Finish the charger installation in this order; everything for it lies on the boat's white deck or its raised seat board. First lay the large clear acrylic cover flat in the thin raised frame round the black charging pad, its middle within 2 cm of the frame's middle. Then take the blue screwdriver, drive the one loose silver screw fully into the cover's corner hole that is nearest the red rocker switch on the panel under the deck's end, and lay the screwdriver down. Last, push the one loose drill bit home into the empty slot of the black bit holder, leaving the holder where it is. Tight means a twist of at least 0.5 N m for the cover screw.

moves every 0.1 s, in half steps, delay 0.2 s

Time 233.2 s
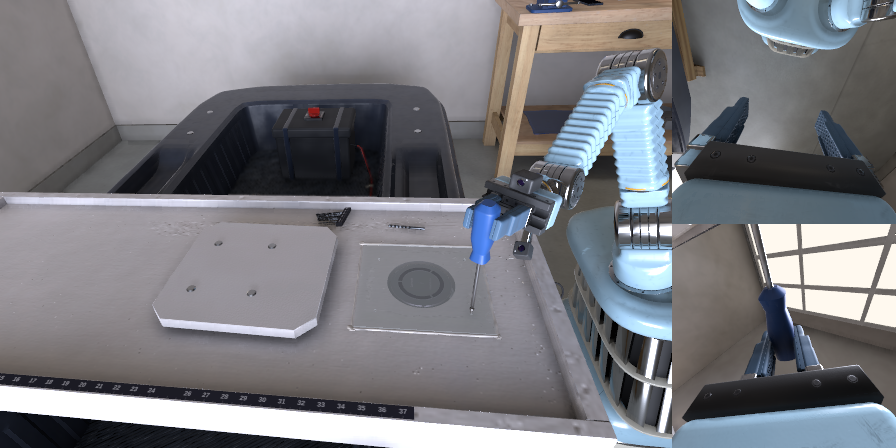C536 R539585362424480438563500423029e634574456 L698588380500600500599500488094e753571419

R496512507500546498500
R496512507500546498500
R496510507500546498500
R498510508500546498500
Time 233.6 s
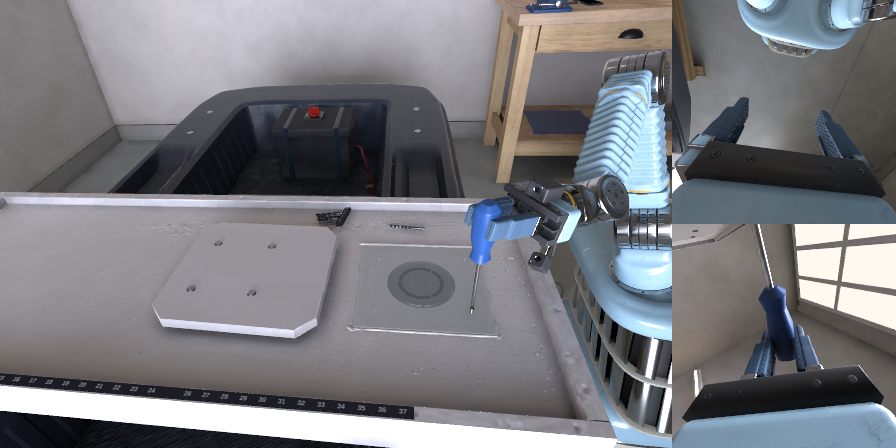C536 R539585363409480463538500407029e632574450 L698588380500600500599500488094e753571419

R498510508500548498500
R498510508500548498500
R500510506500546498500
R500510506500546498500
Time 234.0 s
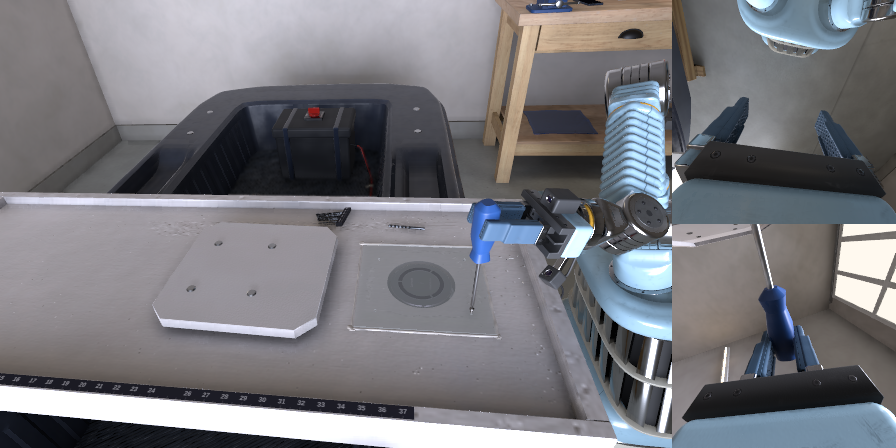C536 R538585364402480492508500400029e628577439 L698588380500600500599500488094e753571419

R502510507500546498500
R502508507500546498500
R502508507500546498500
R505508505500546498500
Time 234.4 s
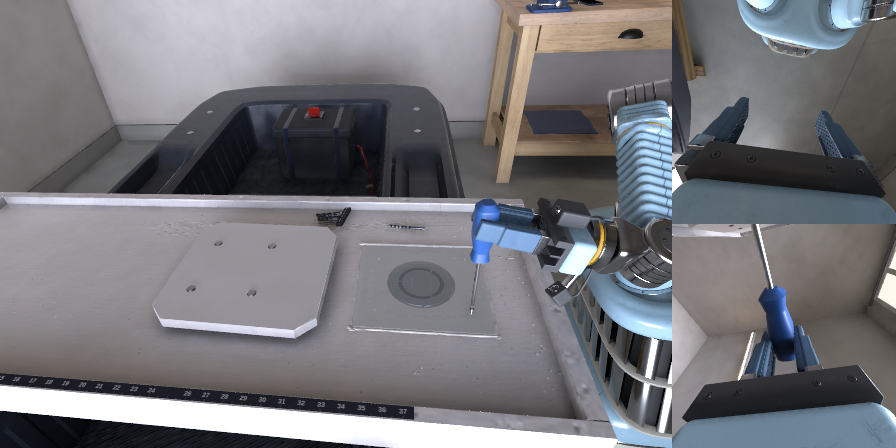C536 R538585365404480520479501402029e624581426 L698588380500600500599500488094e753571419

R505508505500546500500
R505508505500540500500
R505508505500532498500
R503508503500520498500
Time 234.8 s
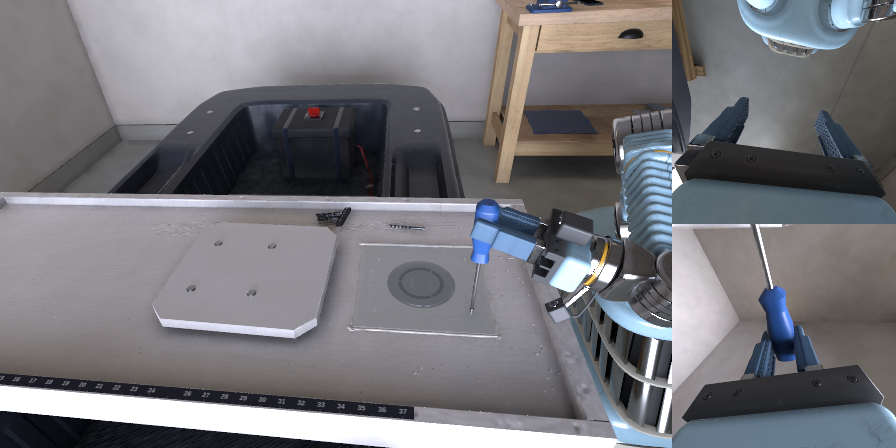C536 R539585366414480547452501412029e621589411 L698588380500600500599500488094e753571419

hold
hold
hold
R502506500499494498500
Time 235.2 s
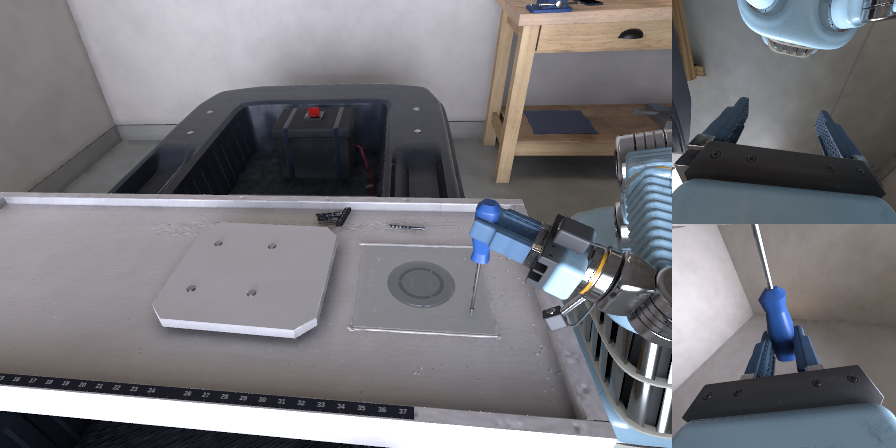C536 R539586366418479553446501416029e620591407 L698588380500600500599500488094e753571419

R502504500499484498500
R500502500499470498500
R500500498500462498500
R500500498500458498500
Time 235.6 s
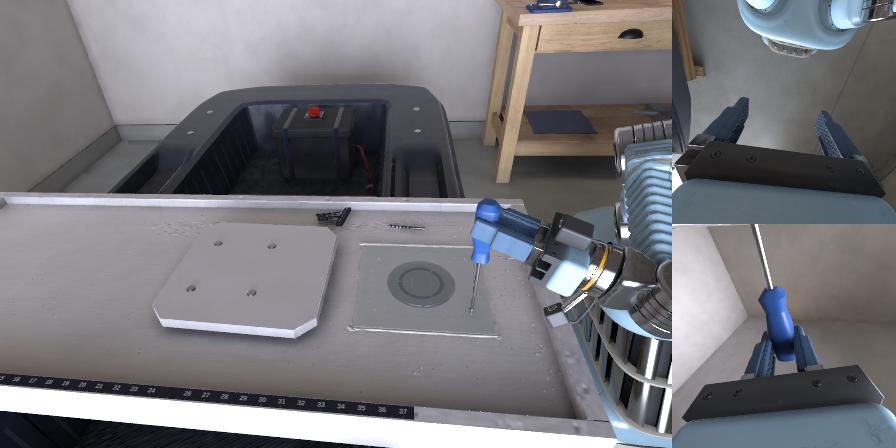C536 R539585366412480543456500410029e622587414 L698588380500600500599500488094e753571419

R500500498500456498500
R501500496500454498500
R501500496500454498500
R501500496500454498500
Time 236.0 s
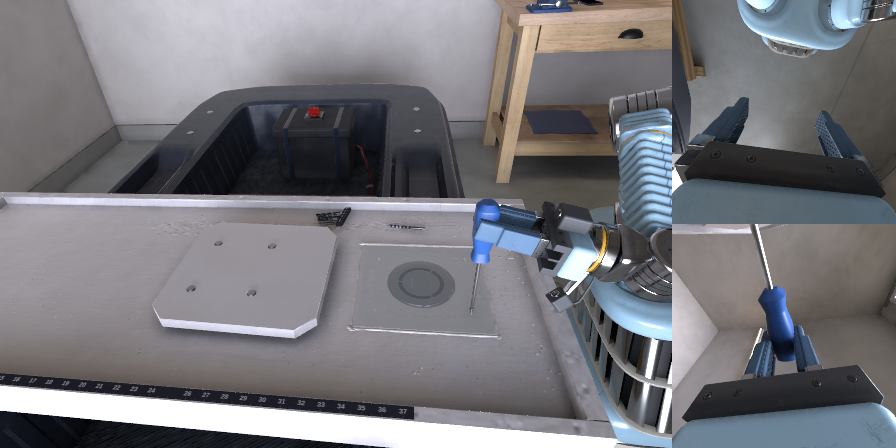C536 R539586365403480514486500401029e625580429 L698588380500600500599500488094e753571419

R503500497500454498500
R503500497500452498500
R503500497502452499500
R503500497502452499500
